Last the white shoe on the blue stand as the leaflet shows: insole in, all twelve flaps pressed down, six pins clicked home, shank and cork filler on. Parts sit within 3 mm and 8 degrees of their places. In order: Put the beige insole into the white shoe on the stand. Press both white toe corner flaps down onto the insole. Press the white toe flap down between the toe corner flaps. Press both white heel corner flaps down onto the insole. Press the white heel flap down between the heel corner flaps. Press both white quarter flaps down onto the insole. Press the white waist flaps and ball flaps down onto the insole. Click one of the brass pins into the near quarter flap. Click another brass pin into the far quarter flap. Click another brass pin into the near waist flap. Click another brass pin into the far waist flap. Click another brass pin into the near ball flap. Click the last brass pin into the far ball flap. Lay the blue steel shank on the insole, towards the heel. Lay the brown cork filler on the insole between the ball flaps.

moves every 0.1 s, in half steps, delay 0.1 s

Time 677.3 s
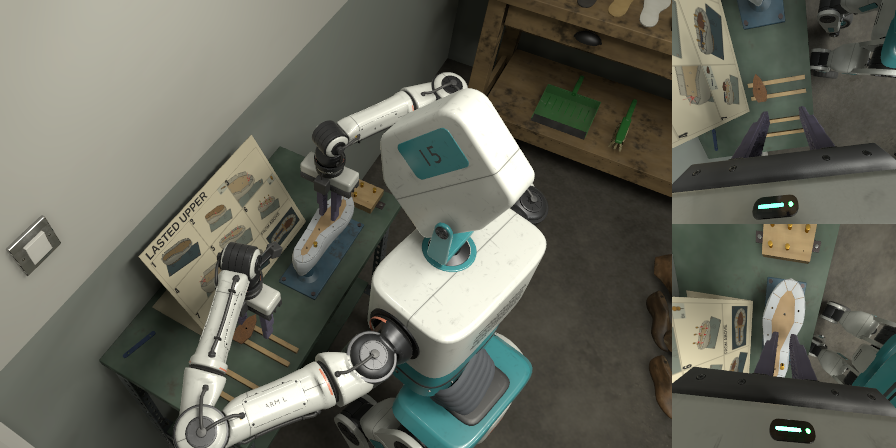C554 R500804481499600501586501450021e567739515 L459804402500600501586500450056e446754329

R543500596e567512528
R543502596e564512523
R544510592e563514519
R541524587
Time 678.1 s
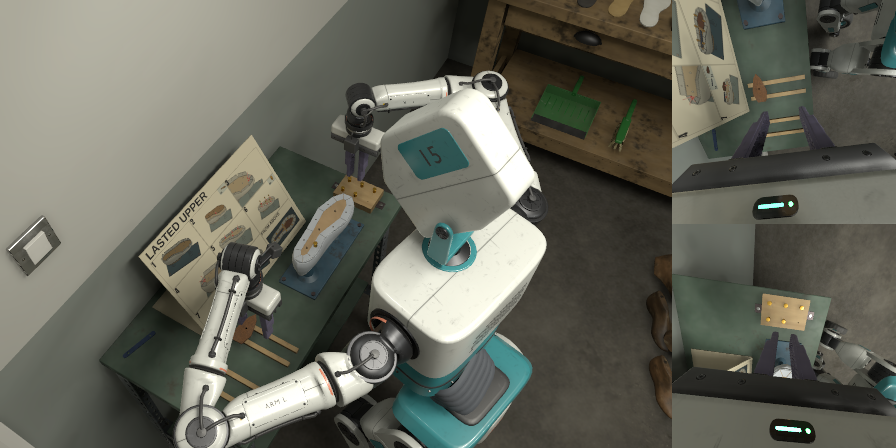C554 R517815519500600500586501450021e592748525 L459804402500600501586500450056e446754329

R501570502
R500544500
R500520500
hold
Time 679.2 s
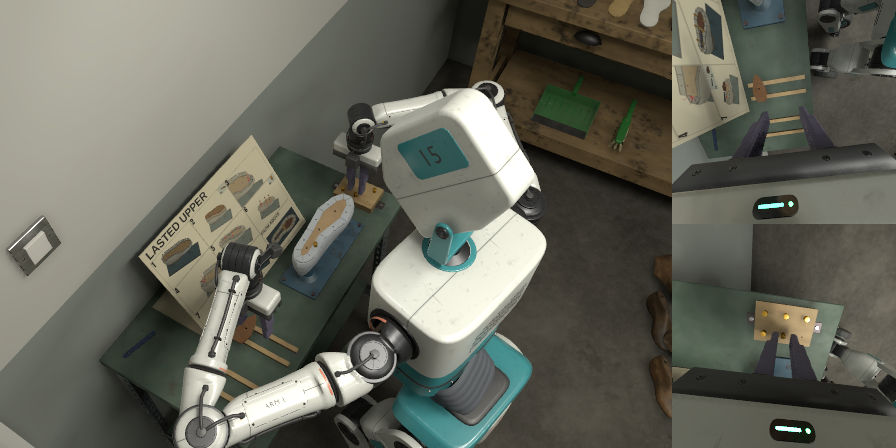C554 R518831520499600500586501450021e593755526 L459804402500600501586500450056e446754329

R498528499
R500522500
R500514500
hold
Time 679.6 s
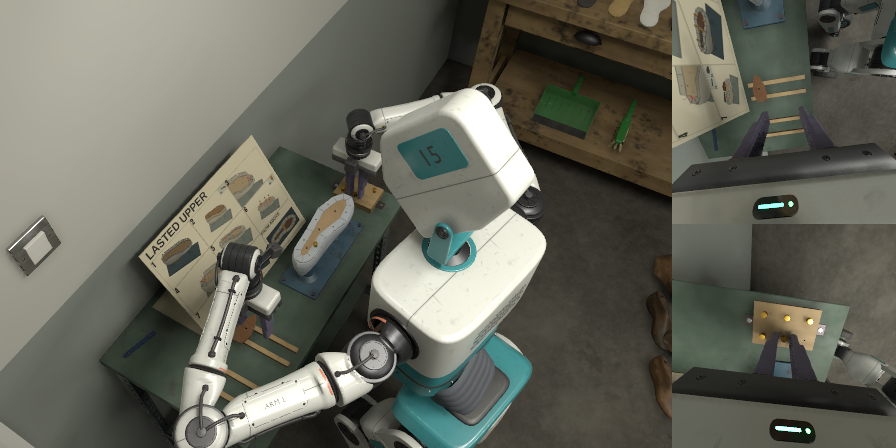C554 R517836520499600500586501450021e592758526 L459804402500600501586500450056e446754329

hold
R500500500501500498479
hold
hold
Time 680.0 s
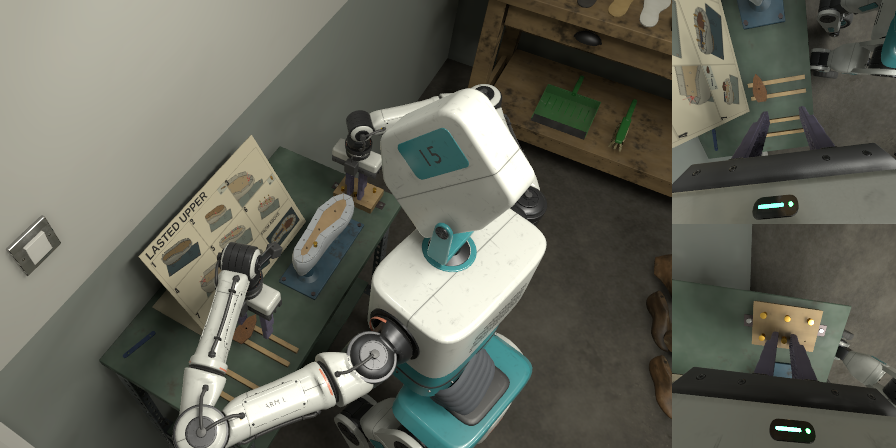C554 R517837520500600501586500450021e591758526 L459804402500600501586500450056e446754329

hold
hold
hold
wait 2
R500476500e504480499
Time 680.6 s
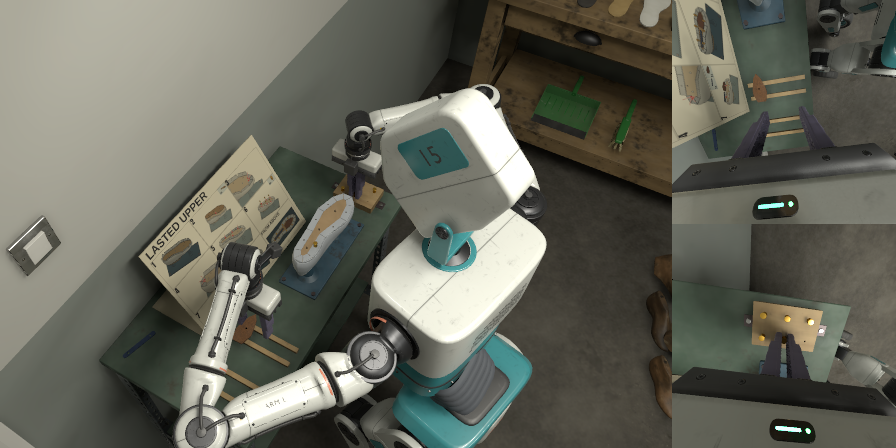C554 R518837520500600501586500450009e591758526 L459804402500600501586500450056e446754329

R500448500
R500420500
R499404496
R491400485
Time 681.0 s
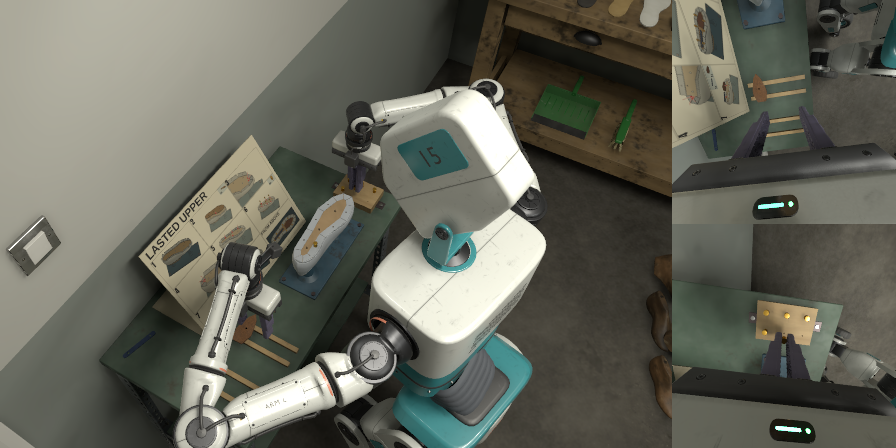C554 R517824520500600501586501450009e593750525 L459804402500600501586500450056e446754330

R481406470
R467430446
R455454426
R448478416
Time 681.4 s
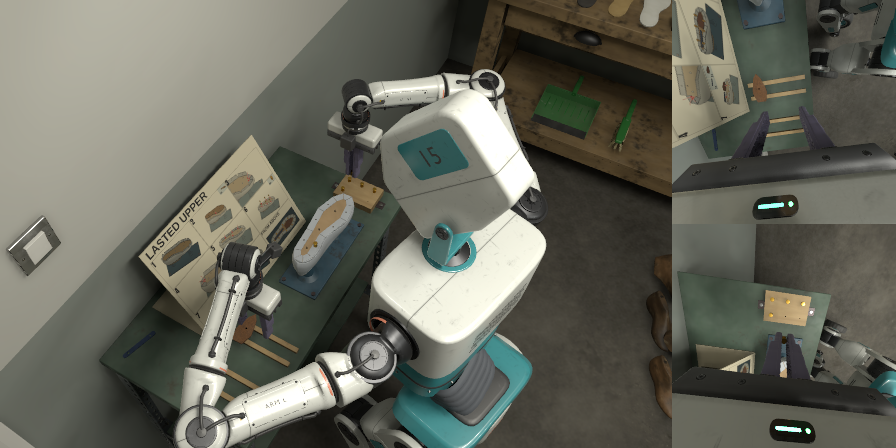C554 R513807514500600501586500450009e588744523 L459804402500600501586500450056e446754330

R445494411e432480476
R443502411
R443502411
R443502409
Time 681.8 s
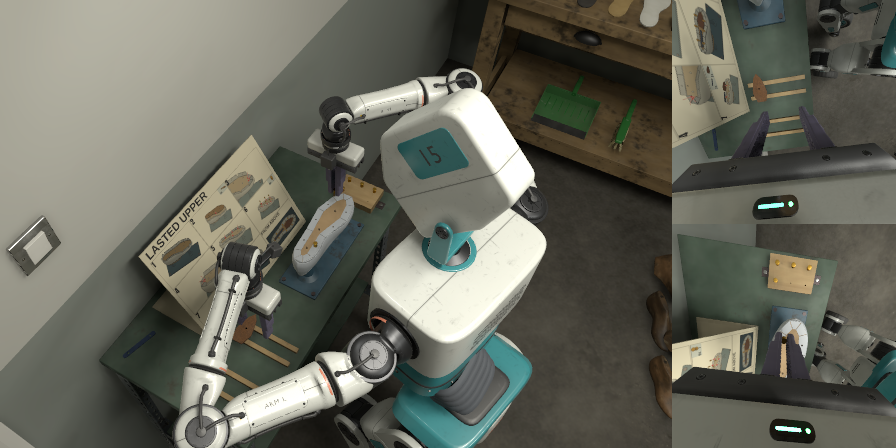C554 R502804495501600501586500450009e572740518 L459804402500600501586500450056e446753330

R445502409
R446502414
R450502421
R462500438
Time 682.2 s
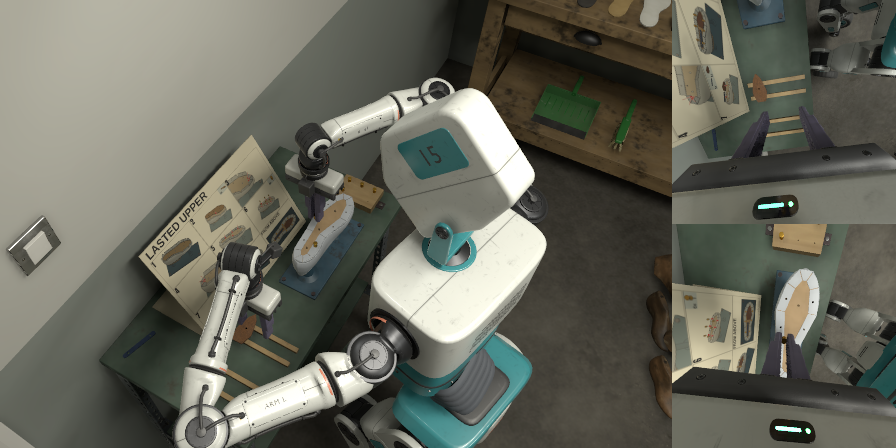C554 R489805475501600501586500450009e556739508 L459804402500600501586500450056e446753330

R475500460
R488500482
R497500495
hold
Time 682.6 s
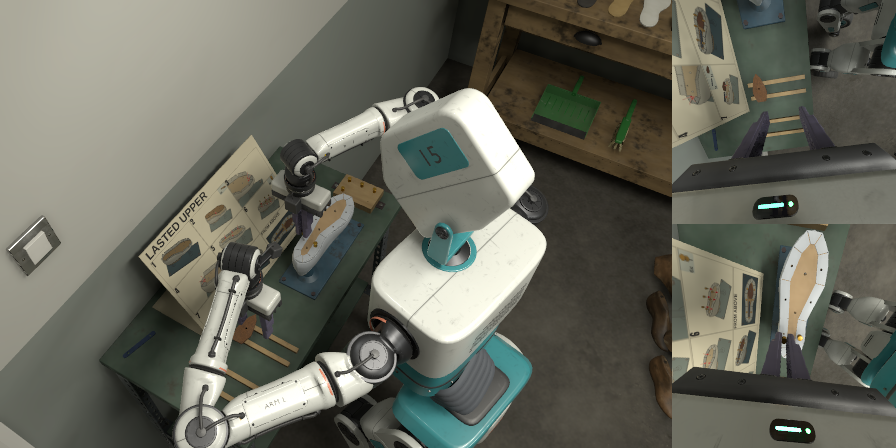C554 R483805465500600501586500450009e549739502 L459804402500600501586500450056e446753329

hold
hold
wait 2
R500510500499498502500
R500518500
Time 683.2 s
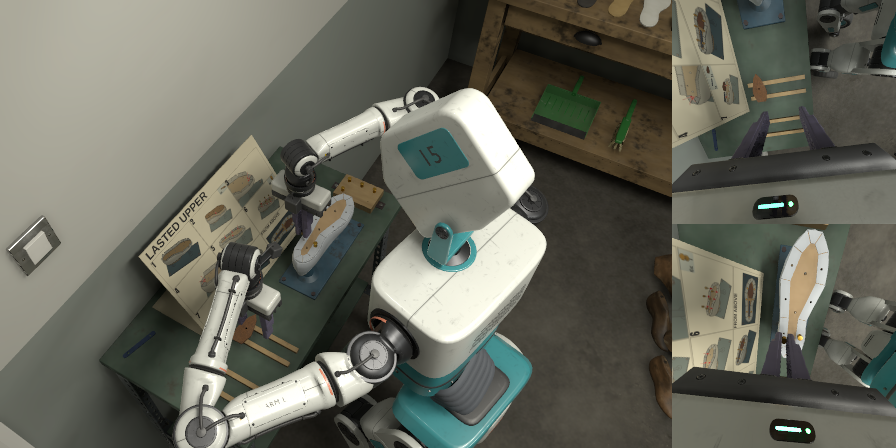C554 R483805465500600500587501450009e549740502 L459804402500600501586500450056e446753329

R500520500
R499520502
R500520500
R500520500
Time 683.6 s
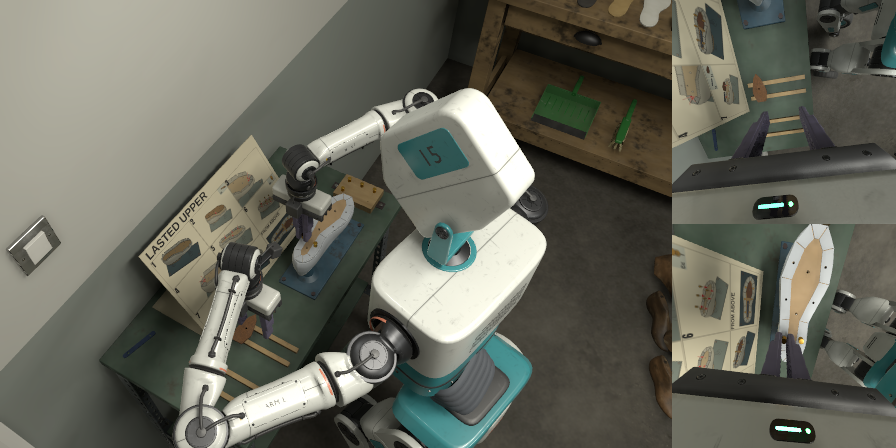C554 R484809465499600500587501451009e549741503 L459804402500600501586500450056e446753329

R500522500
R500520500
R500518500
hold
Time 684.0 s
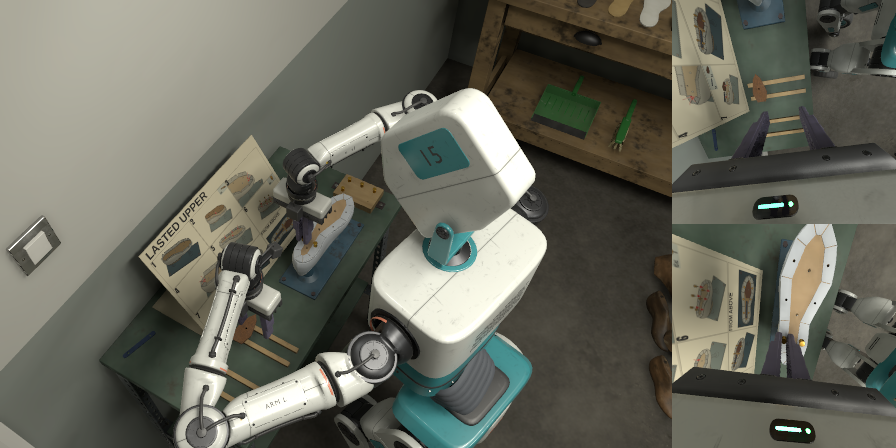C554 R483812465499600500587501450009e549743503 L459804402500600501586500450056e446753329

R500512500
hold
R500510500
R500506500
R500500500498500499514
R500500500500500500512
hold
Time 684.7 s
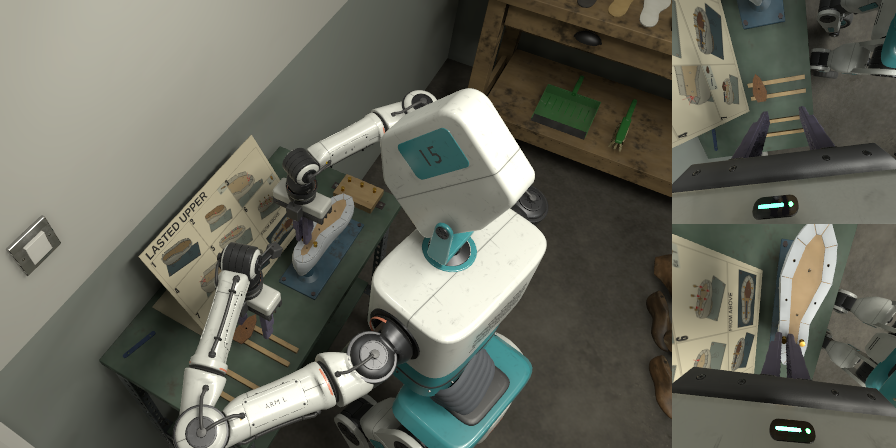C554 R483812465499600500587500450011e549743504 L459804402500600501586500450056e446754329

hold
R500498500
hold
hold
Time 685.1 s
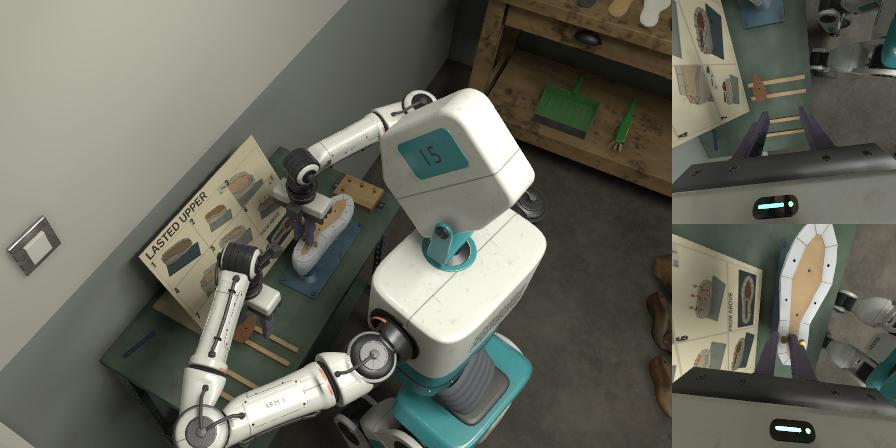C554 R483811465499600500587501450021e549743503 L459804402500600501586500450056e446753329

hold
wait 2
R503478505
R508460517
R520466549
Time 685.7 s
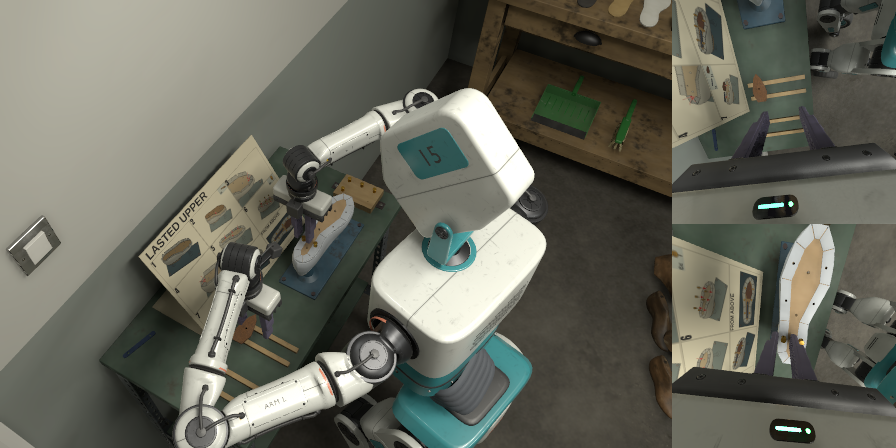C554 R484807467499600500587501450021e550741504 L459804402500600501586500450056e446753329

R533482579e552488538
R539492595
R541498596
R541502596
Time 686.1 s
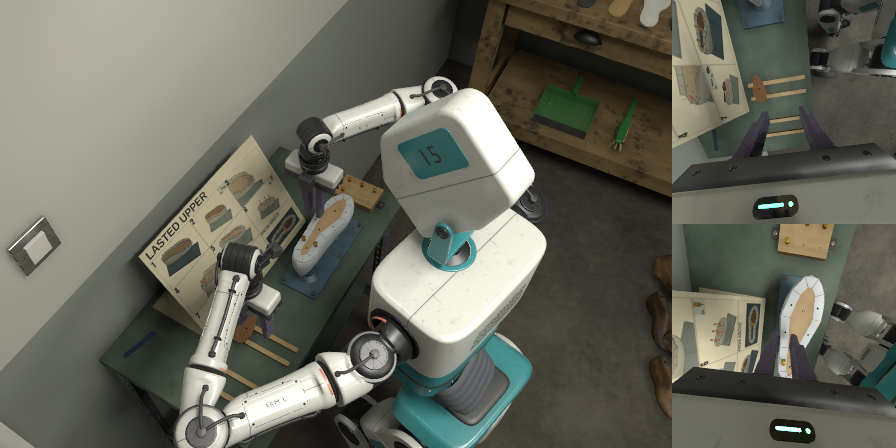C554 R492804486499600500587501451021e563740513 L459804402500600501586500450056e446754329

R541500596
R541500596501500498500
R541502596
R539512595
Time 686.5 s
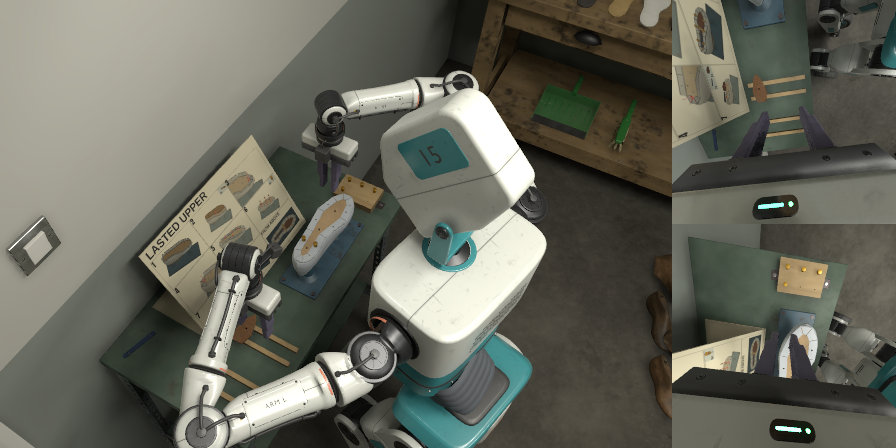C554 R500805504499600500587501451021e573742519 L459804402500600501586500450056e446754329

R536524590
R532550575
R524574558
R514588533e510536509
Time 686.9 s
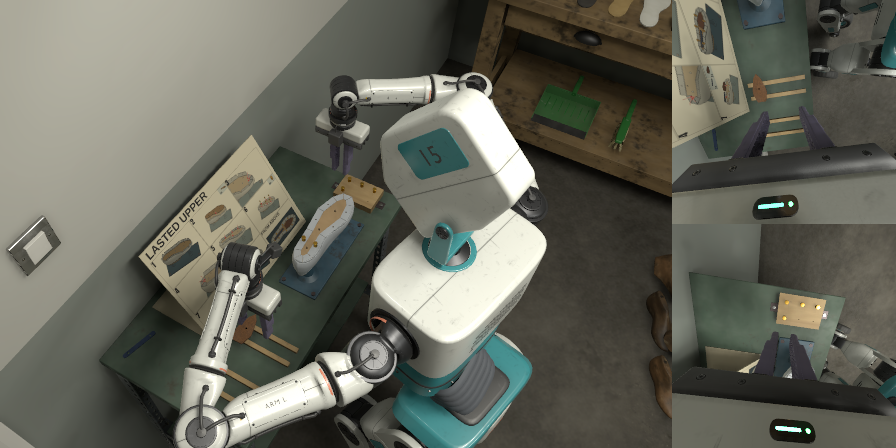C554 R508813522499600500587500451021e582747523 L459804402500600501586500450056e446754329

R505588514e503530505
R501570504
R500546500
R500522500
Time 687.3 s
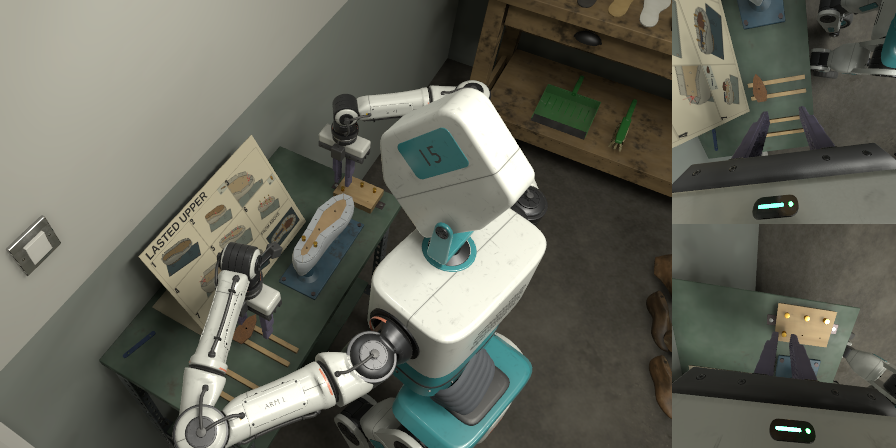C554 R509830526500600500587500451021e584754524 L459804402500600501586500450056e446753329

hold
hold
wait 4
R500512500
R501522498
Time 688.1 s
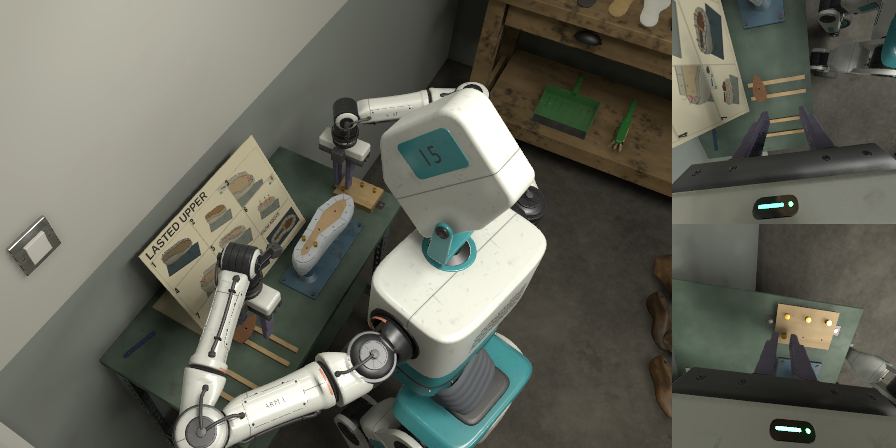C554 R509831526499600500587501450021e584755524 L459804402500600501586500450056e446753329

R501526498
R498522499
R499514502
hold
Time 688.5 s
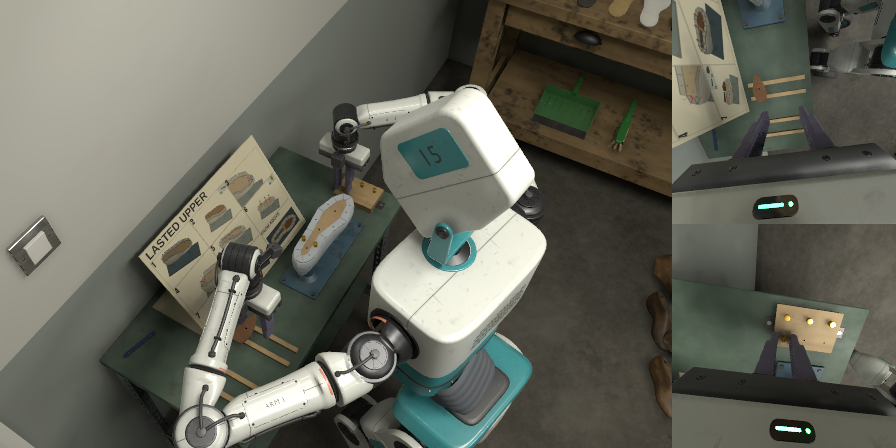C554 R509836525500600500587500451021e583758524 L459804402500600501586500450056e446753329

R500500500
R500498500498502499479
hold
R500500500500500500500
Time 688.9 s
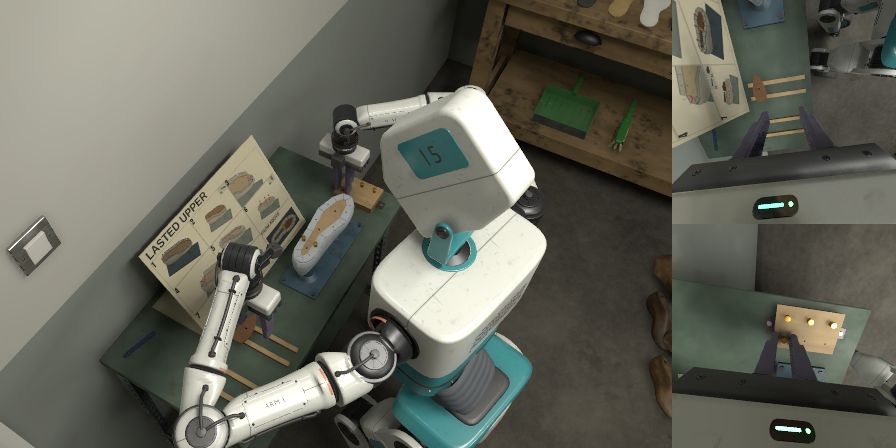C554 R509836525500600499586500450021e583758524 L459804402500600501586500450056e446753329

hold
hold
hold
hold
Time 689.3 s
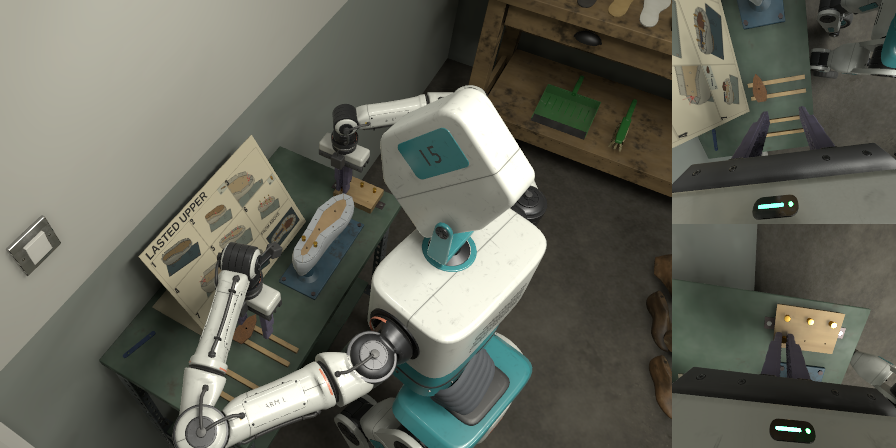C554 R509837525500600500587500450009e583758524 L459804402500600501586500450056e446753329

hold
R500478500
R500452500
R500424500
R499406498
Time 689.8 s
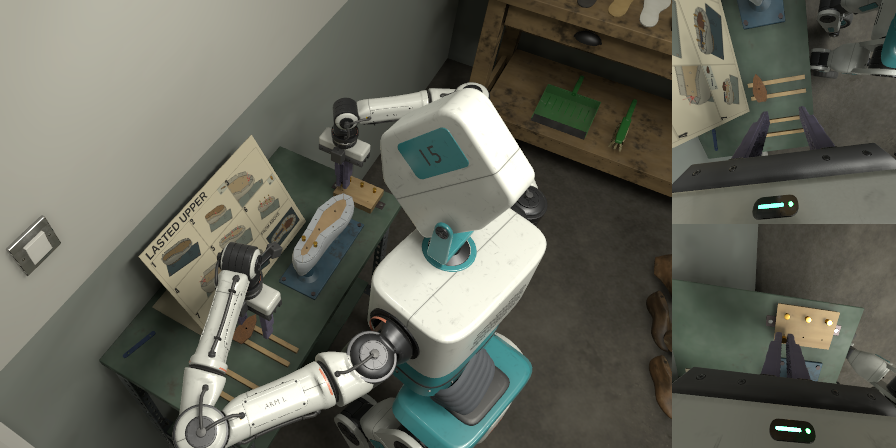C554 R509827525499600500587501450009e584754524 L459804402500600501586500450056e446753329

R498400485
R496408468
R492428442
R488450420
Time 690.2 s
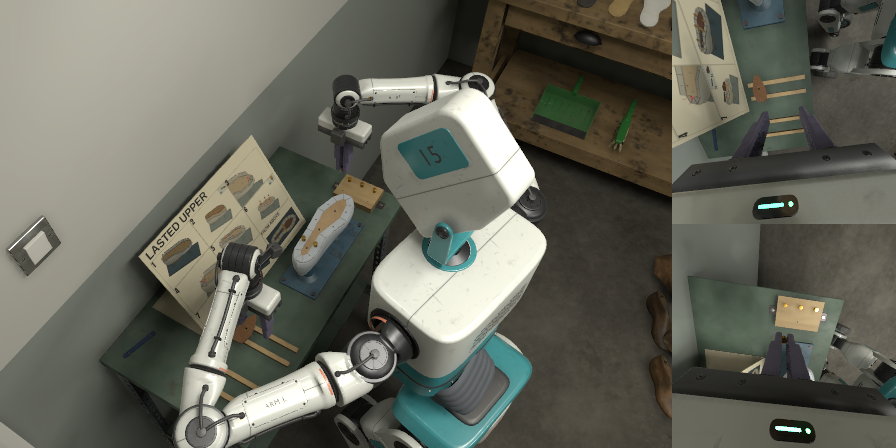C554 R508807518499600500587501450009e583745523 L459804402500600501586500450056e446753329

R485474405e472474487
R485492401e469480486
R485500399e463486484
R485502399 L500500500
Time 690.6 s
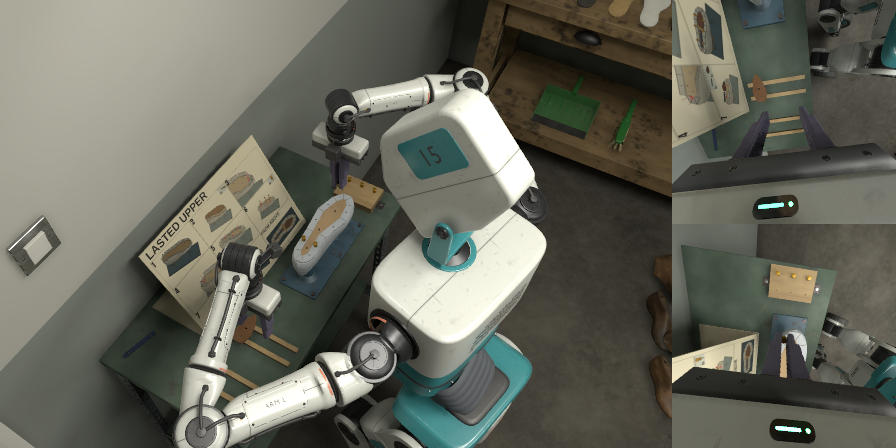C554 R505804497500600500587500450009e576741520 L459804402500600501586500450056e446754329

R485500401
R487500408
R491502432
R493502457
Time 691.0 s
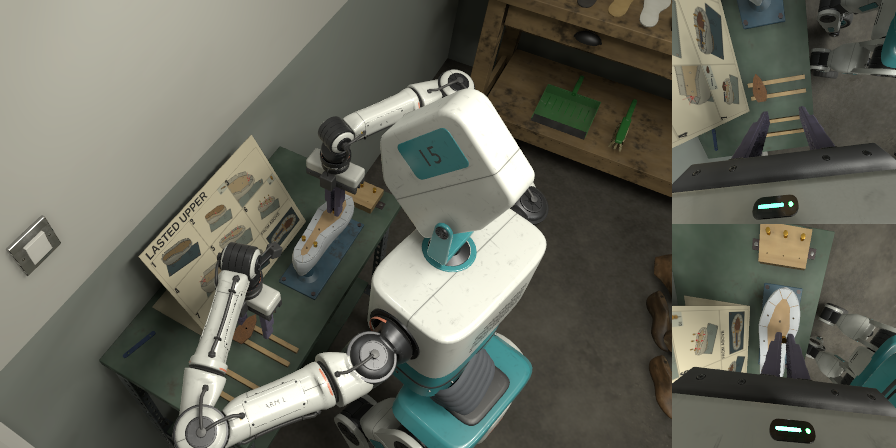C554 R502804478500600500587500450009e567739515 L459804402500600501586500450056e446754329

R495500478
hold
hold
hold
hold
